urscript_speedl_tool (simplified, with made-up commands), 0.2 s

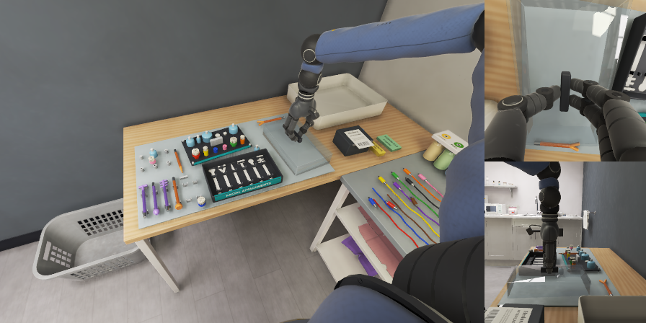R 234 653 773, -1 100 -1, -92 -1 -40, 10, tips 0 -17 176, 15 15 178, -15 15 178. Camera 759, 0 73 68, 100 0 0

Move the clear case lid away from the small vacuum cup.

speedl(in_tool([0.000, -0.003, 0.034, -0.02, -0.01, 0.00]), a=5)
rq_move(255)
set_thumb([0.000, 0.000, 0.000])
set_index([0.000, 0.000, 0.000])
set_middle([0.000, 0.000, 0.000])
